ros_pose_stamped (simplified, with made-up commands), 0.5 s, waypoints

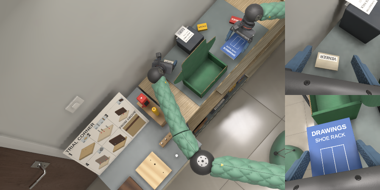R 756 -179 114, 10 58 -81, 98 -18 0, 99. L 1045 67 74, 18 -68 -71, -97 -26 0, 86. Base. Camera 488 527 1751, 32 -12 -94, -81 -55 -21
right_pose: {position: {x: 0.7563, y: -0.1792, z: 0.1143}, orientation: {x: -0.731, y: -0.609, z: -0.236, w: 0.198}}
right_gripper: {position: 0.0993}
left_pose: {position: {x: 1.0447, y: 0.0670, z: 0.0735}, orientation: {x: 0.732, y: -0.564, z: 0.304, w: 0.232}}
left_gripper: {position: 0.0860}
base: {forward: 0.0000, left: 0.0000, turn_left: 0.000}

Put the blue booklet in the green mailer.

right_pose: {position: {x: 0.7970, y: -0.0162, z: 0.1377}, orientation: {x: -0.735, y: -0.601, z: -0.243, w: 0.200}}
right_gripper: {position: 0.0932}
left_pose: {position: {x: 1.0449, y: 0.0675, z: 0.0733}, orientation: {x: 0.732, y: -0.564, z: 0.304, w: 0.232}}
base: {forward: 0.0000, left: -0.0001, turn_left: 0.000}
